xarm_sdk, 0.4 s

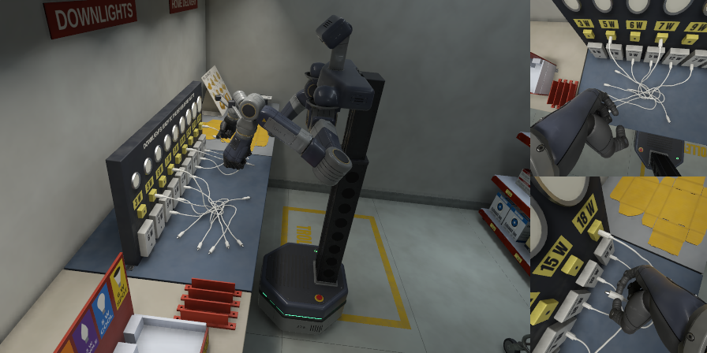R 534 -67 168, 39 50 -77, 11 -86 -49, 1, tips 19 35 106, 22 56 108, 7 45 63, -11 43 56, -22 41 51. L 354 383 301, -27 -51 -82, -69 -49 53, 10, tips 17 -29 106, 18 -65 108, 6 -44 74, -10 -40 66, -21 -39 59. Base. Camera 227 1400 850, 3 -86 -50, -99 -8 8
right.set_servo_cartesian([533.8, -67.5, 168.3, -147.4, -23.2, -6.7])
right.set_gripper_position(7)
right.move_thumb(19.3, 35.0, 105.9)
right.move_index(21.5, 56.3, 107.9)
right.move_middle(6.5, 45.3, 62.6)
right.move_ring(-10.6, 42.7, 55.9)
right.move_little(-21.9, 41.4, 50.9)
left.set_servo_cartesian([353.9, 382.5, 301.2, 147.0, -12.8, -46.8])
left.set_gripper_position(91)
left.move_thumb(17.2, -29.3, 106.4)
left.move_index(17.6, -65.5, 107.7)
left.move_middle(6.5, -43.7, 74.1)
left.move_ring(-9.8, -40.0, 66.0)
left.move_little(-21.4, -38.7, 59.2)
base.move(0.0, 0.0, 0.0)

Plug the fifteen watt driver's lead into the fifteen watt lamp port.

right.set_servo_cartesian([574.8, -78.3, 176.0, -145.0, -22.9, -15.2])
right.set_gripper_position(0)
right.move_thumb(21.3, 48.2, 98.9)
right.move_index(20.9, 44.2, 100.1)
right.move_middle(6.5, 44.6, 62.5)
right.move_ring(-10.8, 43.0, 55.5)
right.move_little(-21.5, 41.4, 51.0)
left.set_servo_cartesian([353.9, 382.6, 301.1, 147.0, -12.8, -46.8])
left.set_gripper_position(93)
left.move_thumb(17.0, -28.9, 106.5)
left.move_index(16.9, -65.5, 107.9)
left.move_middle(6.5, -43.8, 73.5)
left.move_ring(-9.9, -39.9, 66.0)
left.move_little(-20.8, -38.7, 58.5)
base.move(0.2, 0.0, 0.0)
